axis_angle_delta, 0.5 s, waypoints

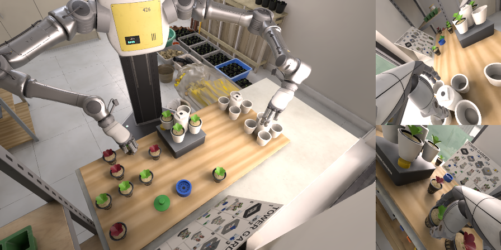R 548 -201 55, 0 0 -100, 84 54 0, 43, tips 13 17 134, 26 75 135, 7 77 136, -11 43 71. L 666 434 129, 0 0 -100, -53 85 0, 75, tips 11 -5 134, 25 -97 136, 7 -97 136, -11 -43 71. Camera 1094 -166 795, -59 27 -76, 38 92 3

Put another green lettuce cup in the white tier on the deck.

right position: 0.0 0.0 3.1; gripper: 2.5; thumb: 0.2 1.5 -0.2; index: -0.1 -0.5 -0.1; middle: -0.1 -0.8 -0.2; ring: 0.0 0.1 -0.5
left position: 0.0 0.0 0.0; rotation: 0.71 0.19 0.68 0.5; gripper: 7.5; thumb: 0.0 0.1 0.0; index: 0.0 0.0 0.0; middle: 0.0 0.0 0.0; ring: 0.0 0.0 -0.1
